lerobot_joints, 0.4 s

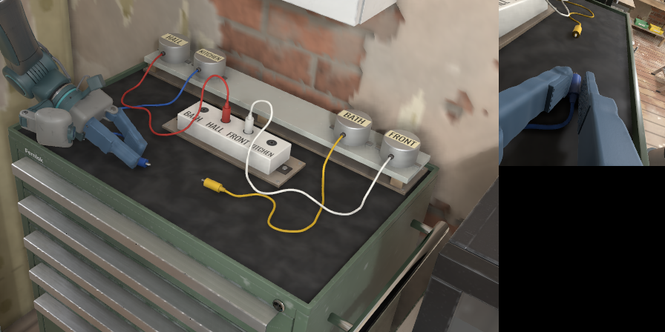R joints -34 74 77 -56 82 -26, 577 122 19, 12 -91 -39, -99 -13 0, 14. Torso joints 381. Base. Camera -123 -586 753, 67 44 -60, 60 -80 8
{"j1.pos": -34.0, "j2.pos": 73.6, "j3.pos": 76.5, "j4.pos": -56.3, "j5.pos": 82.2, "j6.pos": -26.5, "grip.pos": 15, "t1.pos": 380.6, "forward.pos": 0.0, "left.pos": 0.0, "turn_left.pos": 0.0}

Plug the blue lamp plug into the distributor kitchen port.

{"j1.pos": -32.1, "j2.pos": 69.9, "j3.pos": 76.8, "j4.pos": -52.3, "j5.pos": 82.4, "j6.pos": -28.8, "grip.pos": 0, "t1.pos": 380.5, "forward.pos": 0.1, "left.pos": -0.1, "turn_left.pos": 0.0}
